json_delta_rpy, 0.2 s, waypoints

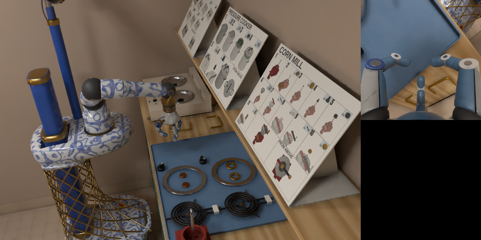R 411 -218 75, 0 2 -100, -18 98 2, 44, tips 0 -30 133, 26 15 132, -26 15 132. Base. Camera 257 -1659 1034, 12 85 -52, 98 -18 -8

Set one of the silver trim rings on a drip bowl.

{"arm": {"position": {"x": -9.9, "y": -55.5, "z": -7.5}, "rotation": {"roll": -0.5, "pitch": -0.2, "yaw": 1.0}, "thumb": {"thumb_x": 0.0, "thumb_y": 0.2, "thumb_z": -0.1}, "index": {"index_x": 0.3, "index_y": 0.1, "index_z": 0.1}, "middle": {"middle_x": -0.2, "middle_y": 0.2, "middle_z": 0.1}}, "base": {"forward": 0.0, "left": -0.1, "turn_left": 0.0}}
